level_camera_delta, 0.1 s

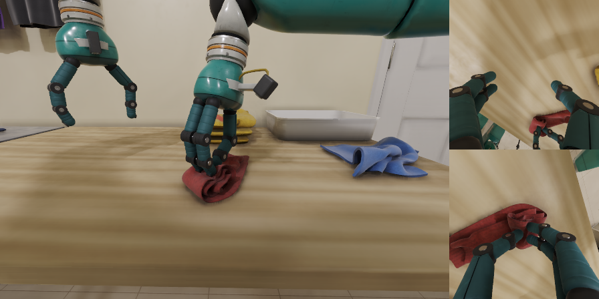R -21 109 277, -15 97 -19, -56 -24 -79, 4, tips 0 -10 144, 12 12 146, -12 11 145. L -237 43 376, 1 100 0, 69 -1 72, 91, tips 0 54 146, 12 -54 147, -12 -54 147. Base. Head 0 17. Camera 927, 0 30 96, 100 0 0

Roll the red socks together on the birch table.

R500498501488499509512t500492502i500505501m500506501 L500500500500500500501t500500500i500500500m500500500 B500500500
